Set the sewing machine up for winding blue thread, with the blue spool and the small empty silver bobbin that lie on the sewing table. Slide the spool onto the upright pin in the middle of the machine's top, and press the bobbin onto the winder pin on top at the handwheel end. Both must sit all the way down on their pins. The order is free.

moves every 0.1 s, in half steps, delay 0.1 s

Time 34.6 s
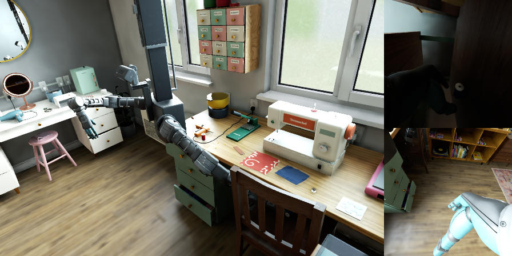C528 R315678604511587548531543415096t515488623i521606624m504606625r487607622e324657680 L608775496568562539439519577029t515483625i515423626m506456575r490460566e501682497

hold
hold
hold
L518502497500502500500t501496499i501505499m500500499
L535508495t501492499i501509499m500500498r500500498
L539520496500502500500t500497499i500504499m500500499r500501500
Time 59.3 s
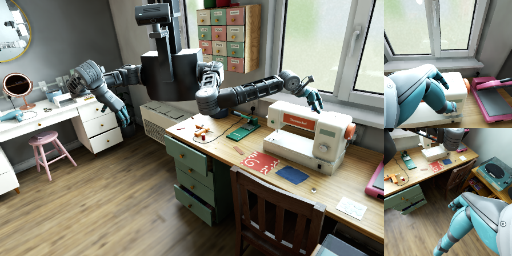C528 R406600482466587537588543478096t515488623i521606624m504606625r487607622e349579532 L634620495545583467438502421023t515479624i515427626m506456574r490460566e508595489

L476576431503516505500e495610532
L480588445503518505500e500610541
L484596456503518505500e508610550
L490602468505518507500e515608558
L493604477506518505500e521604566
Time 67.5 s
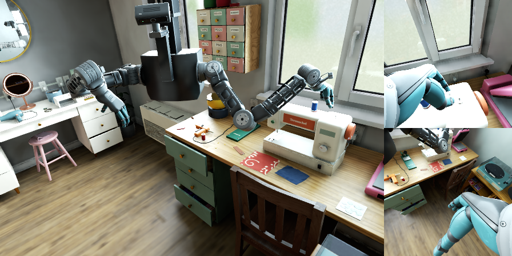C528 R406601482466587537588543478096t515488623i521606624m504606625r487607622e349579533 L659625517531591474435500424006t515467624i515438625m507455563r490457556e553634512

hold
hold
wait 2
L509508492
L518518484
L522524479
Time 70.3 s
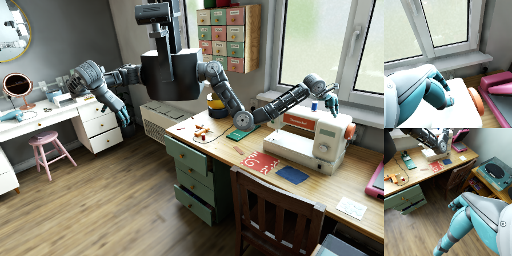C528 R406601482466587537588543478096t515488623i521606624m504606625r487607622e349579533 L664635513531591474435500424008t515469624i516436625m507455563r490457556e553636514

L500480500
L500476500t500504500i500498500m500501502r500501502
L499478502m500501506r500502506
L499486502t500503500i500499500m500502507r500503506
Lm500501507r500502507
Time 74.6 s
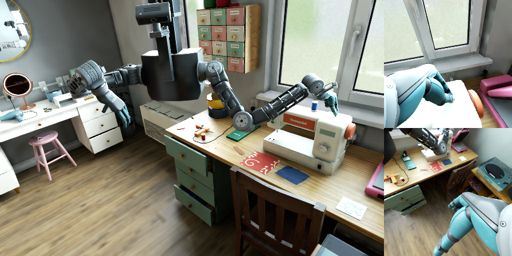C528 R407601482467587537588543478096t515488623i521606624m504606625r487607622e349579533 L664634513535590474436503424000t515460624i517451625m506455563r490457556e551637514

L498500499t501513500i499483501m500500506r500502506
L500484500t501526501i498469501m500501510
L503470500t500528501i497465500m500501508r500501506
L501460498t499521500m500502504r500501505
L495458496i499491499m500500502
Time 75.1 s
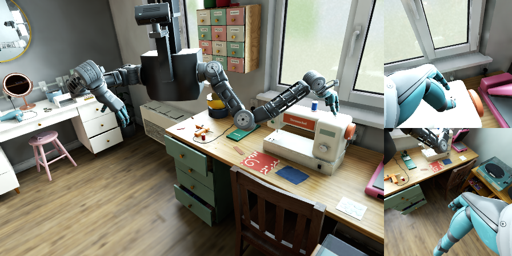C528 R406600482466587537588543478096t515488623i521606624m504606625r487607622e349579533 L664631513531591474435500424025t516481625i516425626m506456572r490459562e554634512

L479454488
L462450477
L448458468e482498488
L444470465
L454480471
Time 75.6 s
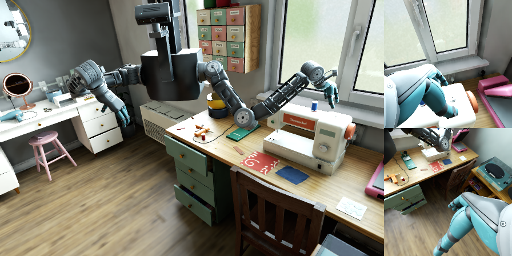C528 R406600482466587537588543478096t515488623i521606624m504606625r487607622e349579532 L657619509531591474435500424040t515491625i515416625m506456574r490460566e553631509

L469486478
L485492490
hold
hold
hold
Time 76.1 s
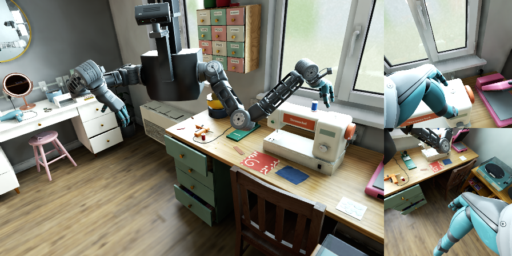C528 R406600482466587537588543478096t515488623i521606624m504606625r487607622e349579532 L649615504531591474435501424040t515491625i515416625m506456574r490460566e550631508

hold
hold
hold
hold
hold
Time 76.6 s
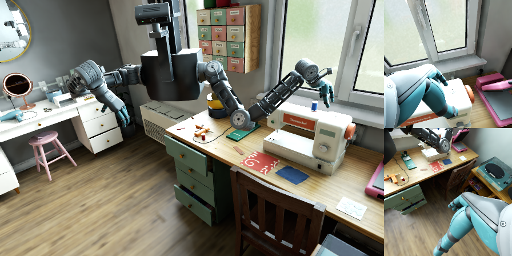C528 R406600482466587537588543478096t515488623i521606624m504606625r487607622e349579532 L649615504531591474435500424040t515491625i515416625m506456574r490460566e550631508

hold
hold
hold
hold
hold
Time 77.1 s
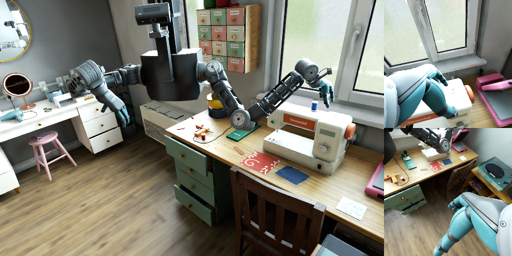C528 R406600482466587537588543478096t515488623i521606624m504606625r487607622e349579532 L649615504531591474435500424040t515491625i515416625m506456574r490460566e550631508

done
